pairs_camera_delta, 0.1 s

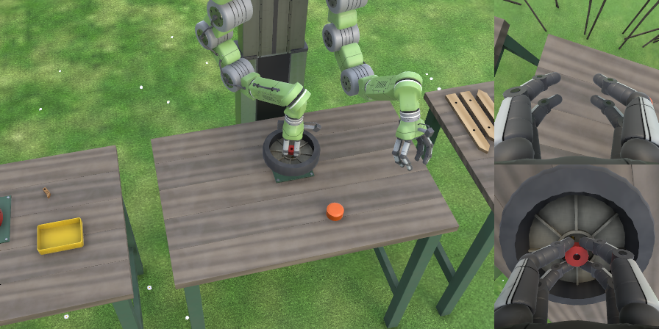R 155 -54 1988, 1 63 78, -13 77 -62, 6, tips 19 -11 146, 18 12 146, -18 11 146, -18 -11 146. L 531 -9 1820, 18 89 41, -88 34 -34, 45, tips 18 30 146, 18 -30 146, -18 -30 146, -18 30 147. Base. Camera 1593, 0 -63 -77

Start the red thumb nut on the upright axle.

R: position x=+0 y=-2 z=-2 rotation rx=+0.0 ry=-0.1 rz=-0.1 grip=-6 thumb thumb_x=-1 thumb_y=+11 thumb_z=-5 index index_x=+2 index_y=-18 index_z=-8 middle middle_x=+2 middle_y=-18 middle_z=-8 ring ring_x=+2 ring_y=+18 ring_z=-8 | L: position x=+0 y=+0 z=+0 grip=+1 thumb thumb_x=+0 thumb_y=+0 thumb_z=+0 index index_x=+0 index_y=+1 index_z=+0 middle middle_x=+0 middle_y=+0 middle_z=+0 ring ring_x=+0 ring_y=+0 ring_z=+0 | base forward=+0 left=+0 turn_left=+0.0
